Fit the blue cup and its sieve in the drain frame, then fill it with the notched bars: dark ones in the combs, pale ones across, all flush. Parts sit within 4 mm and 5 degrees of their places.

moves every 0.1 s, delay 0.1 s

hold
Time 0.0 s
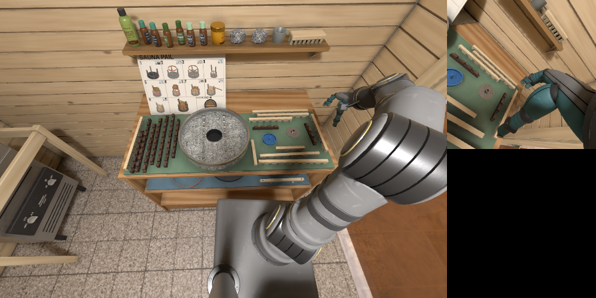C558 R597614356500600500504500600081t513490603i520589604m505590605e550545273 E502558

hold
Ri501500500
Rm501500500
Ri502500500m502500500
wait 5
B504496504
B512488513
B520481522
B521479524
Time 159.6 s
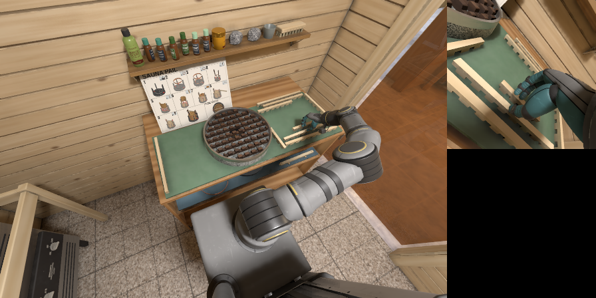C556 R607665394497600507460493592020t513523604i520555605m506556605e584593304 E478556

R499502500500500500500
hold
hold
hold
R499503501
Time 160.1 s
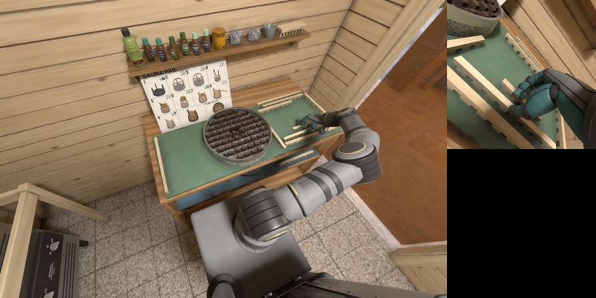C556 R607666394497600507461493592020t513523604i520555605m506556605e584594304 E478556

R499507501
R499512501
R499514500
R499513500
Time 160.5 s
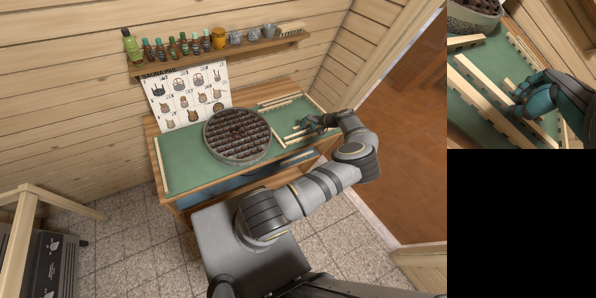C556 R607668394497600507461493592020t513523604i520555605m506556605e584595305 E478556

R499511500
hold
hold
hold
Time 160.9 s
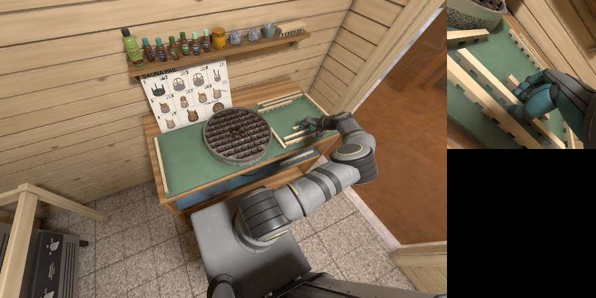C556 R607671394497600507461493592020t513523604i520555605m506556605e585597305 E478556

hold
Rt500503500i500498500m500497500
Rt500505500i500496500m500495500
Ri500496500
Rt500505500i500495500m500495500
Rt500504500i500495500m500495500
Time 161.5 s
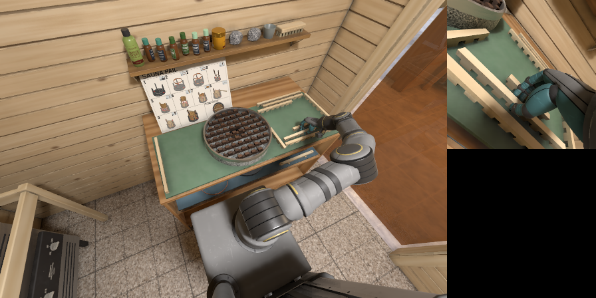C556 R607671394497600507461493592013t513527605i520552605m506552605e585597305 E478556

Rt500499500i500497500m499500500
Rt500506498i499498499m499498499
Rt501513495i498496498m499495497
Rt502518493i498494497m500493496
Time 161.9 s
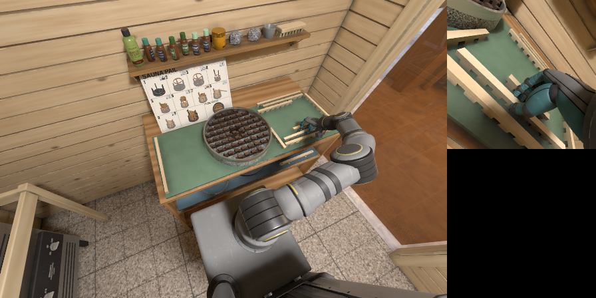C556 R607671394497600507461493592011t513527605i520550606m505550606e585597305 E478556

Rt502516494i499493497
Rt501515495i499492497m500492497
hold
hold
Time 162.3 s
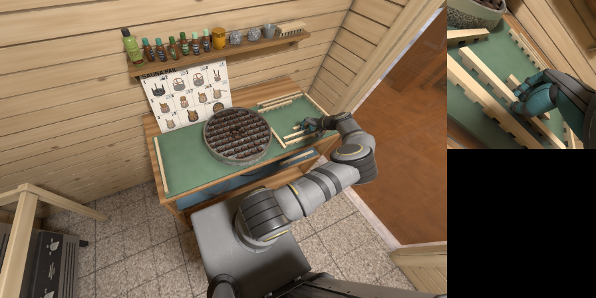C556 R607671394497600507461493592008t513529604i520550605m506550605e585597305 E478556

hold
R500498500
R500494500
R499488500
R498476500500498500500
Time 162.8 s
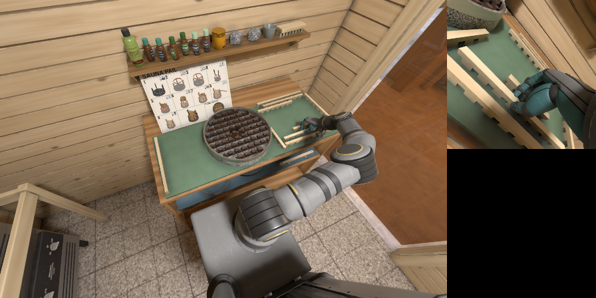C556 R607670394497600507461493592008t513529604i520550605m506550605e585597305 E478556

R494464500499495500500
R479456500500487500500
R462455499500478500500
R447464498500469500500
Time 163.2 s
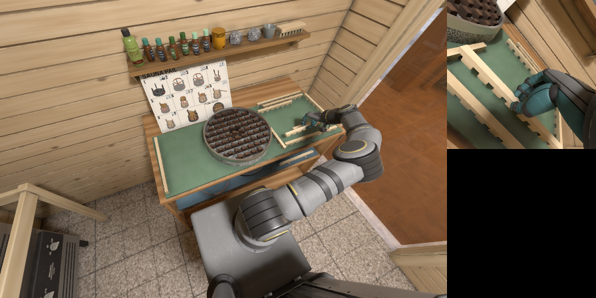C556 R604660394497600507454493589008t513529604i520550605m506550605e584592304 E478556

R439474497500463500500
R437485497500460500500
R438492497500458500500
R440496497500458500500
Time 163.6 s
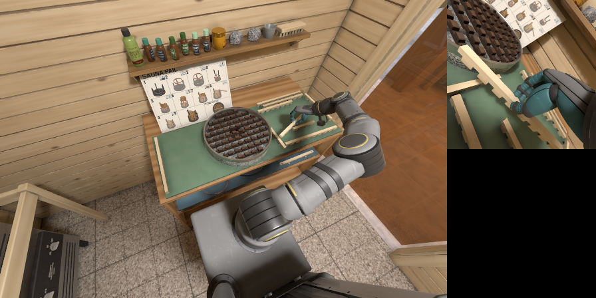C556 R586652393495600505425493566008t513529604i520550605m506550605e581587305 E478556

R441499497500458500500
R441500497500458500500
R441500497500458500500
R441500497500458500500e481510528
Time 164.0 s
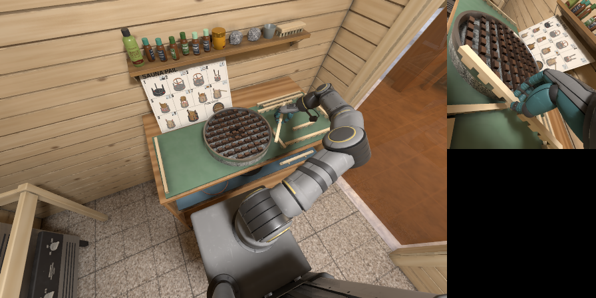C556 R568652392494600503404493527008t513529604i520550605m506550605e578589312 E478556

R441500497500460500500e479510528
R442501497500463500500
R446502497500468500500
R451503497500474500500
